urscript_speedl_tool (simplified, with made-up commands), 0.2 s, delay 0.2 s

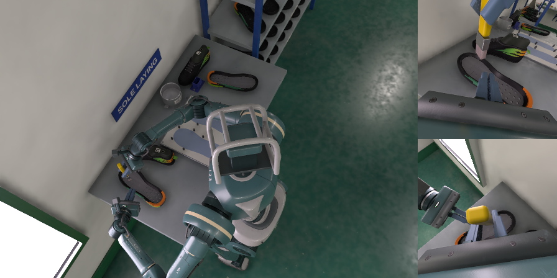R -458 1529 577, -54 79 -30, -53 -3 85, 21. L -437 1625 519, 9 46 89, 99 1 -11, 2. Base. Camera 1715, -5 90 43, 100 6 0

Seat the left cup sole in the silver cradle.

right: speedl(in_tool([0.000, 0.000, 0.000, 0.00, 0.00, 0.00]), a=5)
right: rq_move(255)
left: speedl(in_tool([0.000, 0.000, 0.000, 0.00, 0.00, 0.00]), a=5)
left: rq_move(241)
set_base([-0.020, -0.042, 0.04])
